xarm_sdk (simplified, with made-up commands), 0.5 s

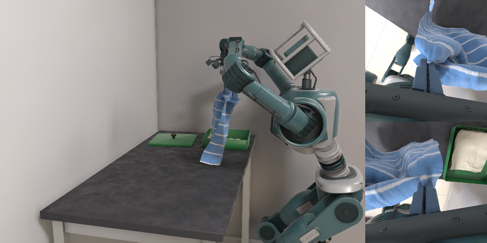R 377 -103 1093, 1 0 -100, 36 -93 0, 2. L 309 98 1094, 0 0 -100, 37 -93 0, 2. Base. Camera 95 1590 1300, 28 -94 -20, -96 -28 -1
right.set_servo_cartesian([377.0, -103.3, 1092.6, -180.0, -0.7, 21.3])
right.set_gripper_position(18)
left.set_servo_cartesian([309.4, 98.0, 1094.4, 179.8, 0.2, 21.4])
left.set_gripper_position(15)
base.move(0.0, 0.0, 0.0)

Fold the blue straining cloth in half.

right.set_servo_cartesian([347.0, -104.5, 1123.6, -180.0, -0.4, 10.4])
right.set_gripper_position(35)
left.set_servo_cartesian([308.5, 127.8, 1125.9, 179.8, 0.3, 10.6])
left.set_gripper_position(0)
